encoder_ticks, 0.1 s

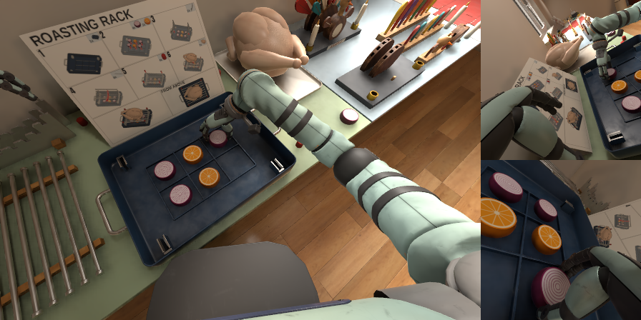R joints 56 23 -36 88 92 -91 -5, 510 12 30, -1 0 -100, 10 99 0, 50, tips 13 9 105, 18 73 106, 3 71 105. L joints 14 83 23 109 138 -91 14, 438 365 255, -4 -19 -98, -77 64 -9, 80, tips 13 7 104, 18 -86 105, 3 -85 105. Torso joints 177. Base. Head -6 50. Camera 175 -7 514, 46 -7 -89, -11 -99 2
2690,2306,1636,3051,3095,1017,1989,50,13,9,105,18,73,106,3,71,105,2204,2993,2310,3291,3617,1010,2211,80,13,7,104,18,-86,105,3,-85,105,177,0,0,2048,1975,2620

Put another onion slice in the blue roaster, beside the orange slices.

2683,2302,1634,3046,3086,1025,1977,35,13,23,103,18,66,106,3,64,104,2203,2993,2310,3291,3617,1009,2211,80,13,7,105,18,-86,105,3,-85,105,177,0,0,2048,1975,2620
